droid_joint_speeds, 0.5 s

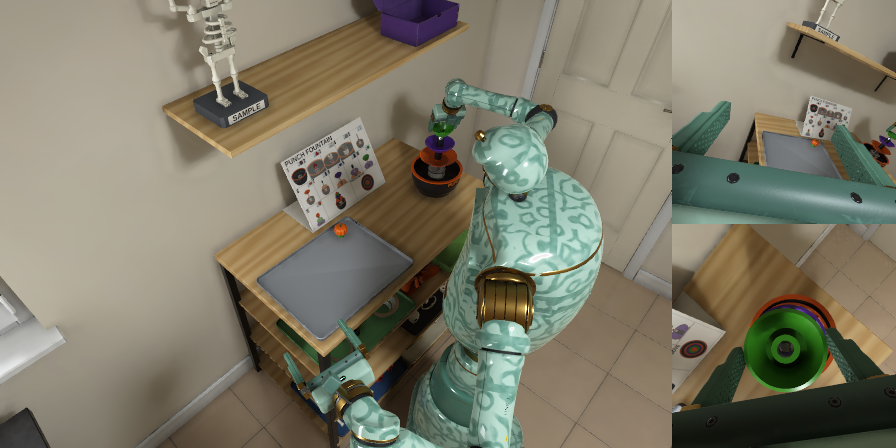R joints 101 114 -94 101 97 -94 -98, 244 -710 292, 17 -37 -91, -91 -41 -1, 86. L joints -4 54 51 112 -83 83 -52, 383 421 499, 70 -71 -7, -69 -70 16, 110. Torso joints 461. Base. Camera 182 870 1289, 22 -68 -70, -96 -27 -4

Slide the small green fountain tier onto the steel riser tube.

[0.04, 0.01, -0.09, 0.00, -0.06, 0.06, -0.01, 0.26, 0.00, 0.01, 0.00, 0.00, 0.00, 0.00, 0.01, 0.00, -0.002, 0.000, 0.000, 0.000]
